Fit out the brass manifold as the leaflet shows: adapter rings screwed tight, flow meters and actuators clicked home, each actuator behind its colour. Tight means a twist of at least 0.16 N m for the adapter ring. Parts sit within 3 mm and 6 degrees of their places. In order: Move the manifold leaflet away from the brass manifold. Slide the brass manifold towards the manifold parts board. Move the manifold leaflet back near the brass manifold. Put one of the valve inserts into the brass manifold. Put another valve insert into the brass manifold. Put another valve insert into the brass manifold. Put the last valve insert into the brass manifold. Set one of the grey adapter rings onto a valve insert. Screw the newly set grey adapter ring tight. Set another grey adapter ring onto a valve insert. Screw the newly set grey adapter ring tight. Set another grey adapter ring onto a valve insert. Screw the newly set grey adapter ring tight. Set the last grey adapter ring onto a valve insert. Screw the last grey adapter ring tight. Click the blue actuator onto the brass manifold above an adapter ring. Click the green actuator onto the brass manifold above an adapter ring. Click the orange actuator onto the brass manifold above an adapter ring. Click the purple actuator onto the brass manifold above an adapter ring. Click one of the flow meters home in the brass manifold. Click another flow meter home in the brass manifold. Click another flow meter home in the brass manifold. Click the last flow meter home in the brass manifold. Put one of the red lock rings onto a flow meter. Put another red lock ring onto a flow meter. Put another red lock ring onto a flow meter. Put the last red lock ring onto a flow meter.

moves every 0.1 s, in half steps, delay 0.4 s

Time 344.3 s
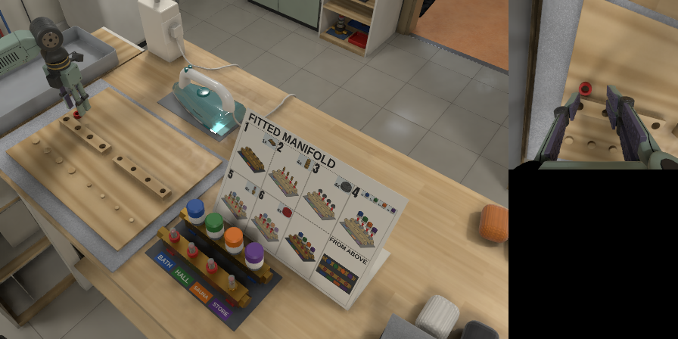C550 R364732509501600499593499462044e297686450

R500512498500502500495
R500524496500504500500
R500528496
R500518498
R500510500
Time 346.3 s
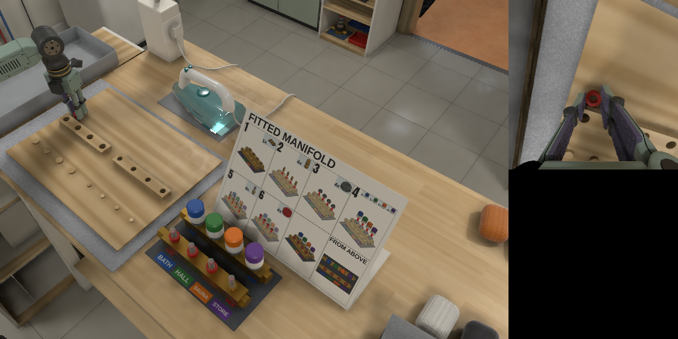C550 R362739510500600500594500466024e295689450

R564460426
R572468418
R574472414
R576474414
R576478412
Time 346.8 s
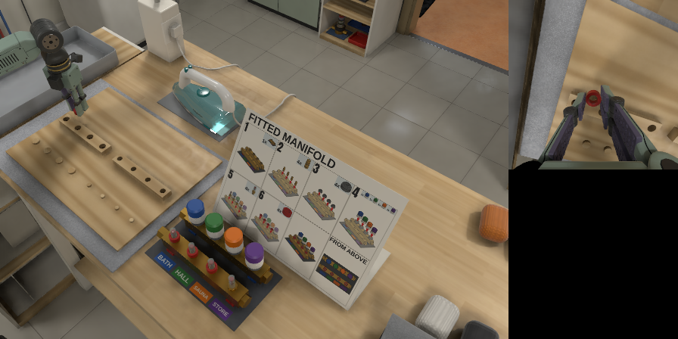C550 R367730504500600501594500466024e296684450

R576480412
R578480410
R578480410
R576484412
R576486414e564496522
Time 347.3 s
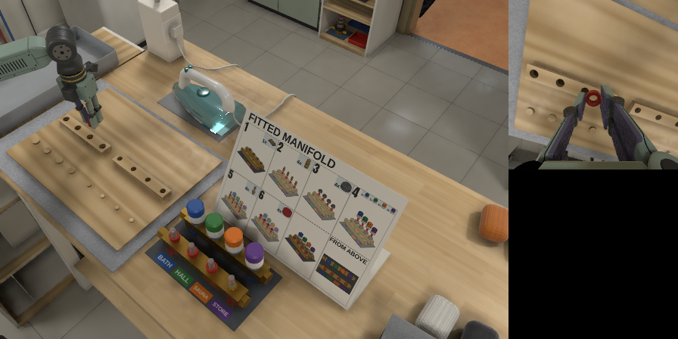C550 R386723482500600501594500466024e303677450

R578486412e572508528
R576486412e576498520
R578486412e584498518
R578486410e592504516
R578490412e594496508
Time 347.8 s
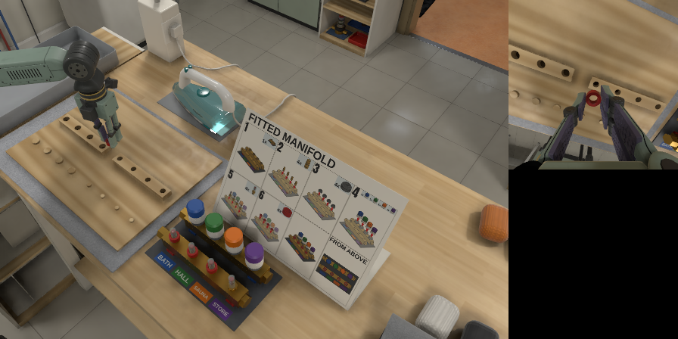C550 R405718459500600501594500466024e316671453

R576490414e594486496
R576490412e602502498
R578490410e606506492
R578492412e602494480
R578492410e600486470
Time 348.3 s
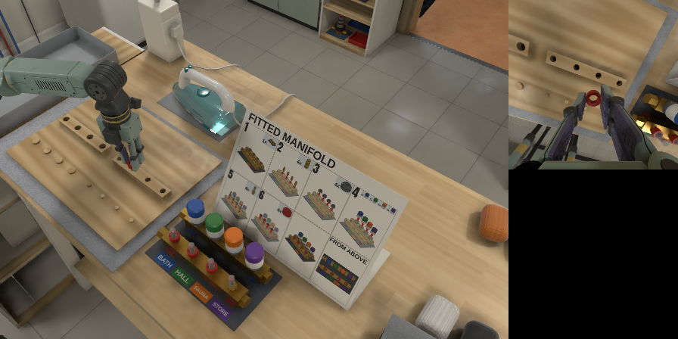C550 R425715436500600500594500466024e339671457

R578492410e608506470
R578494412e606512466
R578498410e600504454
R576496410e592492442
R576498412
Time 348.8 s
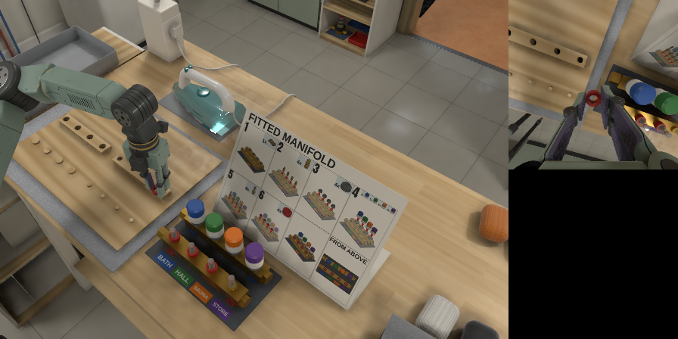C550 R444712413499600500594501466024e366669452

R578498414
R578502414
R578504412
R574510416
R570516420
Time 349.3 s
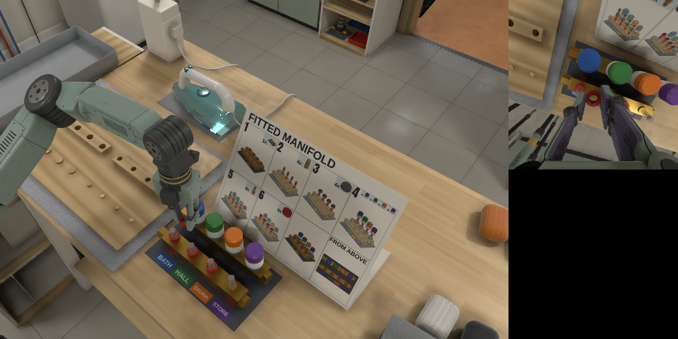C550 R464711389499600500594501466024e392669439

R554524440
R534526462
R516518486
R506506496
hold
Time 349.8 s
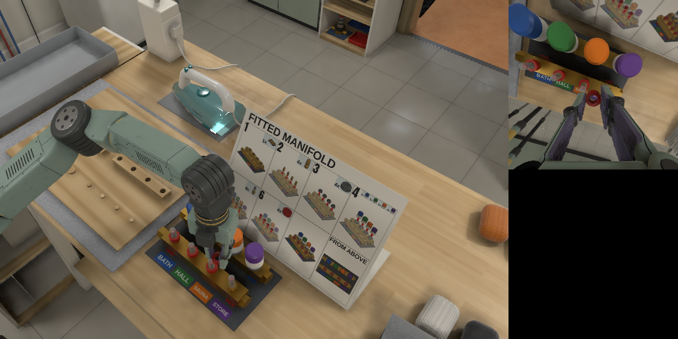C550 R483713367499600500594501466024e411671418

hold
R504508504
R506518504
R504528502
R502530500
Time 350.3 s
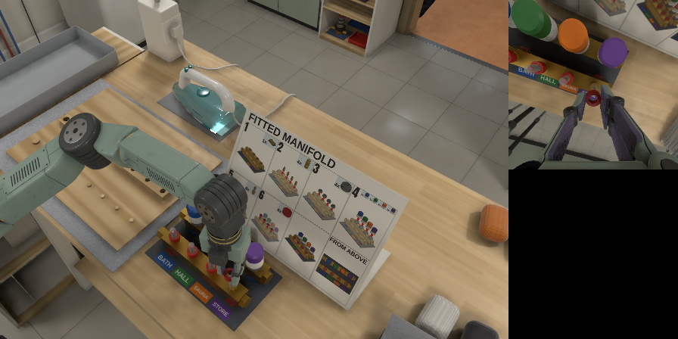C550 R488717361500600500594500466024e415673413

R500530502
R500530502
R500528500
R500526500
R500522500
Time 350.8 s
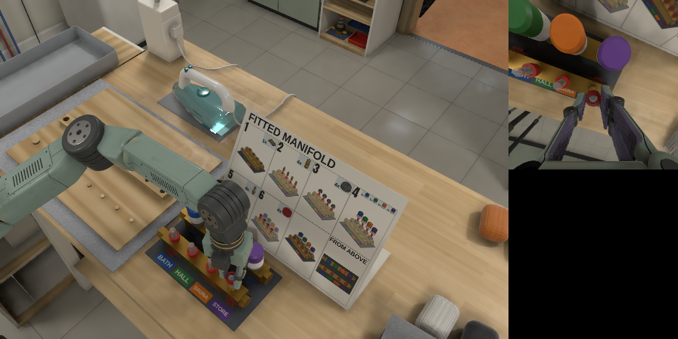C550 R488722362500600500594500466024e416675414

R500516500
R500508500
hold
hold
R500504500
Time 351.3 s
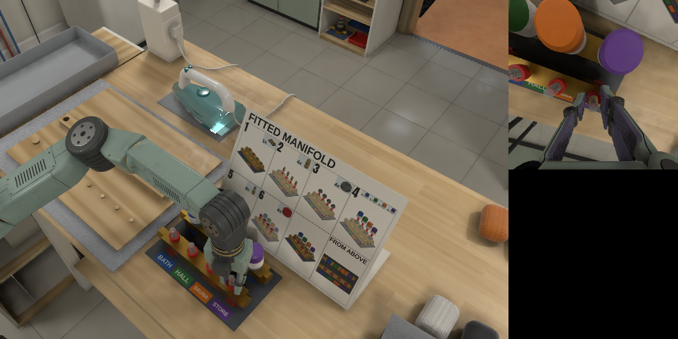C550 R488728362500600500594500466024e416678415

R500500500500500500516
hold
hold
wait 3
R500496500
R500482500
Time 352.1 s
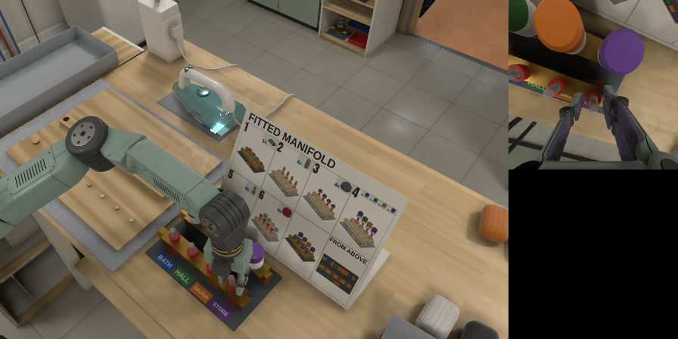C550 R488728362500600500594500466037e416678415

R500462500
R496438500
R488424500500500500540
R470422502500500500540
R450430504500500500540
R436440506500500500540e464470530
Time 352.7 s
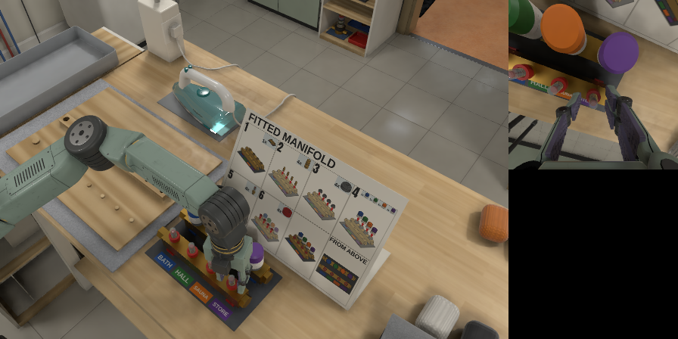C550 R488725362500600500594500466040e416676415

R434448506500500502540
R448464506500500502540
R464474504500500502540e486494516
R480488502500500502534e498506510
hold
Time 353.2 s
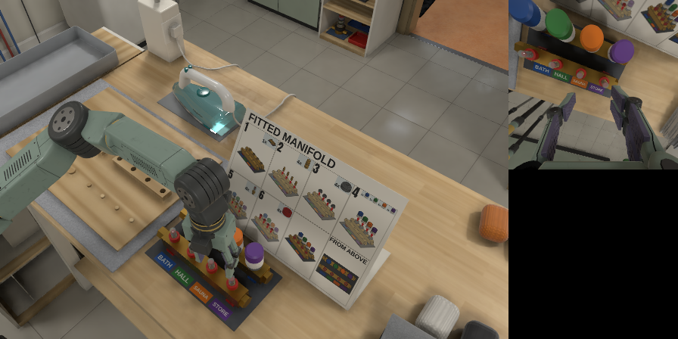C550 R479706363501600500594499466063e410667417

hold
hold
hold
hold
hold
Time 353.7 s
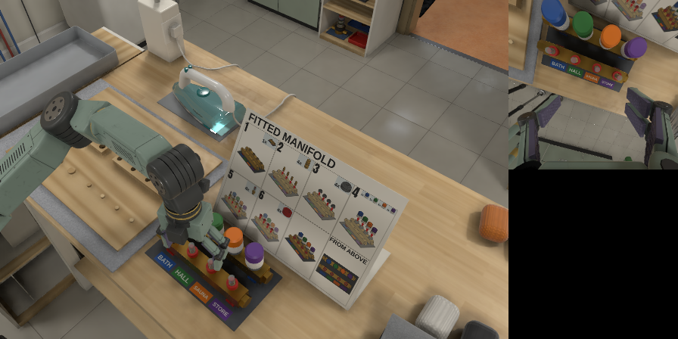C550 R471700363500600500594500466107e406665421

hold
hold
hold
hold
hold
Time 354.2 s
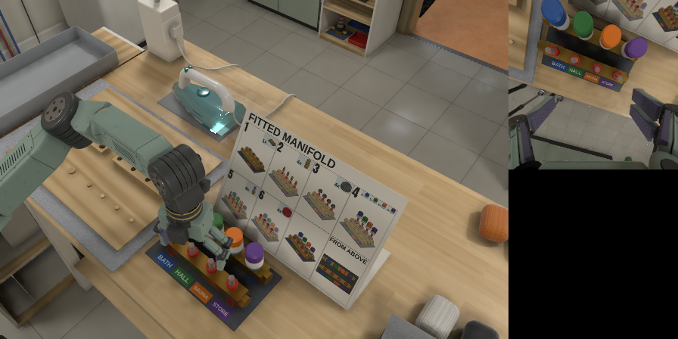C550 R471701363500600500594500466115e406665421

hold
hold
hold
hold
hold
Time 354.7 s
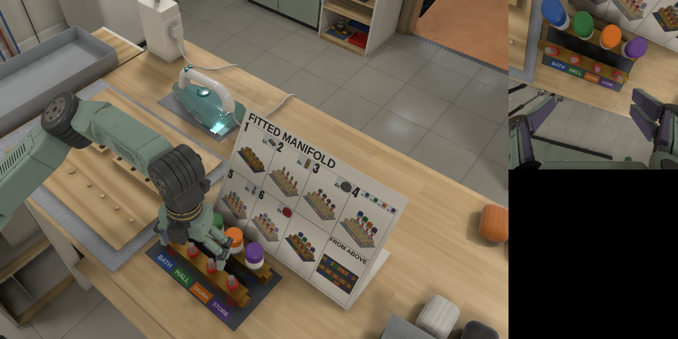C550 R471701363500600500594500466115e406665421

done
